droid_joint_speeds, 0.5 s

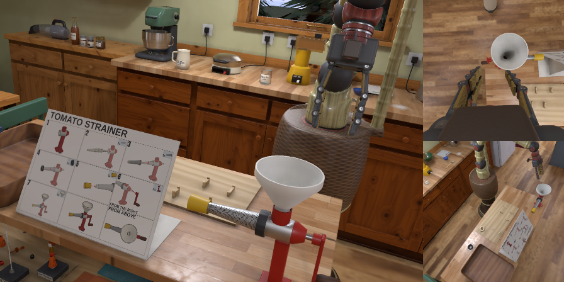R joints -5 7 25 77 -3 49 7, 724 53 393, 38 -1 -93, -1 -100 0, 60. Torso joints 250. Base. Camera 1520 72 641, -87 -31 -39, -37 92 9

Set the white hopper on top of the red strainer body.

done
